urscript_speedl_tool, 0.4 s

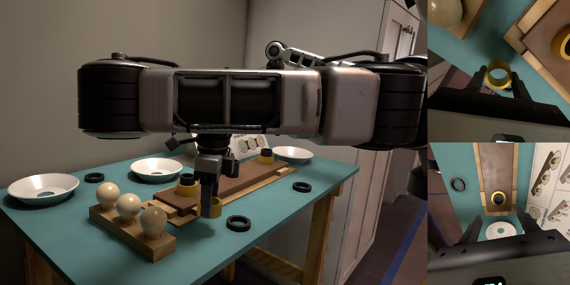R 198 171 1040, 0 100 0, -86 0 51, 74. L 8 302 621, 0 100 0, 22 0 98, 53. Base. Camera 367, 1 25 97, 100 -6 0

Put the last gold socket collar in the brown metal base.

speedl(in_tool([0.000, 0.000, 0.000, 0.00, 0.00, 0.00]), a=5) # right
rq_move(83) # right
speedl(in_tool([-0.003, 0.165, -0.133, 0.00, 0.00, 0.00]), a=5) # left
rq_move(155) # left
set_base([0.000, 0.000, 0.000])
